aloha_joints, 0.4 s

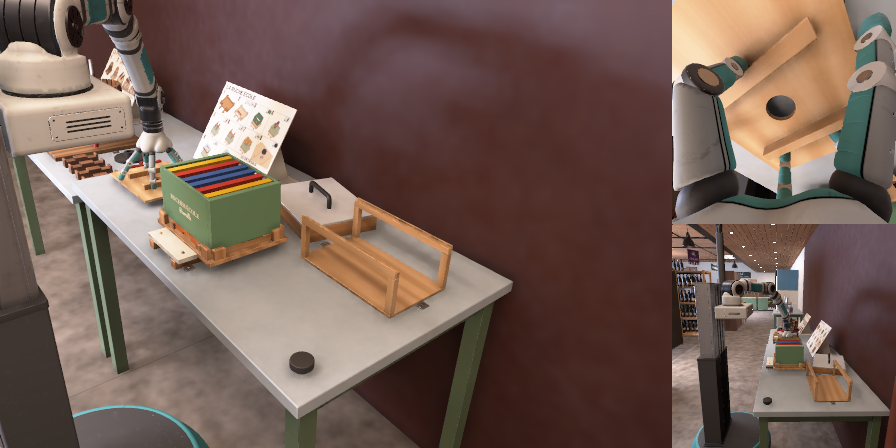R joints -52 82 59 0 39 141, 453 510 39, 0 0 -100, 2 -100 0, 129, tips 0 -73 147, 103 -33 137, 41 60 147, -41 59 147, -103 -33 137. Torso joints 886. Base. Camera -189 -1037 718, 60 65 -46, 75 -65 6
[-0.914, 1.436, 1.024, 0.000, 0.678, 2.463, 0.81, 0.000, -0.073, 0.147, 0.103, -0.033, 0.137, 0.041, 0.060, 0.147, -0.041, 0.059, 0.147, -0.103, -0.033, 0.137, 0.886, 0.000, 0.000, 0.000]

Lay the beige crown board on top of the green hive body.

[-0.872, 1.157, 1.364, 0.001, 0.618, 2.421, 0.72, 0.000, -0.053, 0.147, 0.092, -0.030, 0.144, 0.037, 0.045, 0.147, -0.037, 0.044, 0.148, -0.092, -0.030, 0.143, 0.886, 0.000, 0.000, 0.000]
